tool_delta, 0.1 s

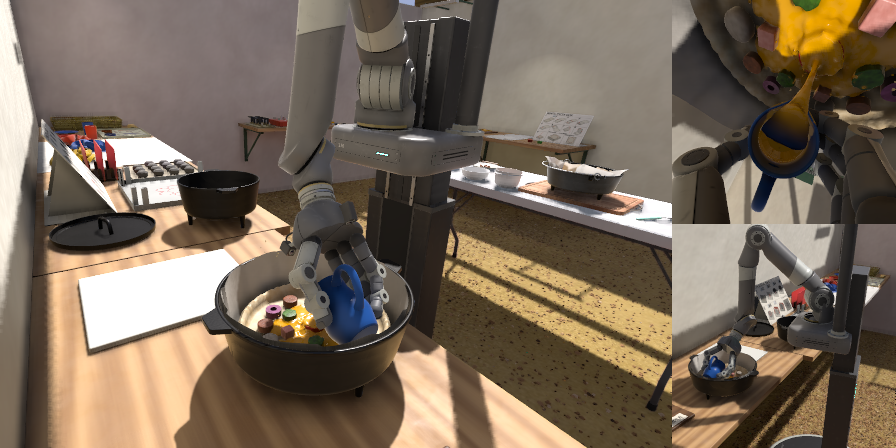R 28 318 480, 27 70 -66, 70 33 63, 68, tips 0 -47 176, 30 29 178, 0 44 178, -30 34 178. Base. Camera 439, 2 35 94, 100 -5 0

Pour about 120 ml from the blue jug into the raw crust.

R499500498502494501485t500518497i500490497m500490499r500489498
